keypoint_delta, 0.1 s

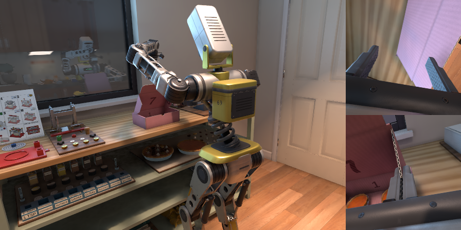R -19 316 1518, -57 12 81, 82 1 58, 2. L -147 162 1482, -15 97 20, 56 25 -79, 85. Base. Camera 453, -1 27 96, 100 4 0

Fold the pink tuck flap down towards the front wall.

R500500500504501504496501498 L502508496499500501499500501 B500500500
